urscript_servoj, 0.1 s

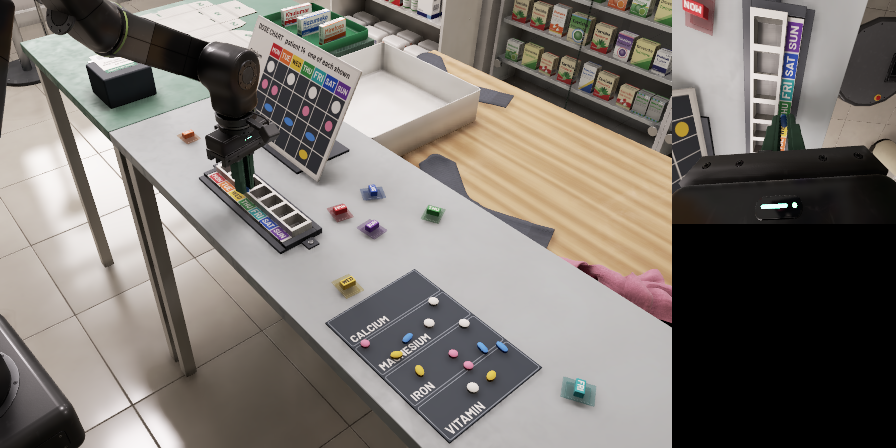R joints -13 46 78 0 56 97, 607 57 58, -1 -1 -100, -100 -10 1, 8. Torso joints 461. Base. Camera 80 -722 729, 54 55 -64, 71 -70 -1
servoj([-0.2234, 0.8062, 1.3598, -0.0056, 0.9811, 1.6975])
rq_move(235)
set_torso([0.461])
set_base([0.000, 0.000, 0.0000])

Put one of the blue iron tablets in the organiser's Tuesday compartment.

servoj([-0.2866, 0.8705, 1.2386, 0.0004, 1.0314, 1.9165])
rq_move(241)
